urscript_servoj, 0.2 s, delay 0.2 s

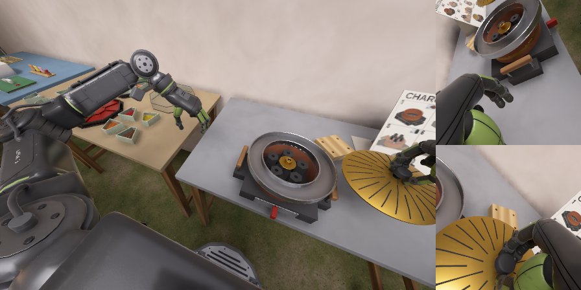R joints 115 81 -98 122 83 -68 32, 436 -315 207, 3 2 -100, 98 21 3, 14, tips 15 31 124, 24 63 126, 6 57 125, -10 43 56, -22 42 51. L joints 74 71 -59 107 113 -78 -40, 418 264 175, 1 0 -100, -26 97 0, 63, tips 15 -8 124, 24 -86 125, 6 -86 125, -10 -40 66, -22 -39 60. Torso joints 399. Base. Head 23 48. Camera 95 29 516, 62 26 -74, 39 -92 0
servoj([2.0052, 1.4183, -1.7097, 2.1266, 1.4520, -1.1817, 0.5524]) # right
rq_move(217) # right
set_thumb([0.015, 0.031, 0.124]) # right
set_index([0.024, 0.063, 0.126]) # right
set_middle([0.006, 0.057, 0.125]) # right
set_ring([-0.010, 0.043, 0.056]) # right
set_little([-0.022, 0.042, 0.051]) # right
servoj([1.2993, 1.2310, -1.0275, 1.8595, 1.9739, -1.3608, -0.6914]) # left
rq_move(88) # left
set_thumb([0.015, -0.008, 0.124]) # left
set_index([0.024, -0.086, 0.125]) # left
set_middle([0.006, -0.086, 0.125]) # left
set_ring([-0.010, -0.040, 0.066]) # left
set_little([-0.022, -0.039, 0.060]) # left
set_torso([0.399])
set_base([0.000, 0.000, 0.0000])
set_head([0.3970, 0.8385])

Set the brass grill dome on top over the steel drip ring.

servoj([2.0390, 1.1853, -1.7182, 2.1576, 1.4988, -1.1415, 0.6542]) # right
rq_move(255) # right
set_thumb([0.018, 0.052, 0.117]) # right
set_index([0.021, 0.047, 0.120]) # right
set_middle([0.006, 0.054, 0.123]) # right
set_ring([-0.010, 0.044, 0.055]) # right
set_little([-0.021, 0.042, 0.051]) # right
servoj([1.3016, 1.2318, -1.0259, 1.8604, 1.9758, -1.3639, -0.6891]) # left
rq_move(87) # left
set_thumb([0.015, -0.008, 0.125]) # left
set_little([-0.021, -0.039, 0.060]) # left
set_torso([0.398])
set_base([0.000, 0.000, 0.0001])
set_head([0.3953, 0.8388])
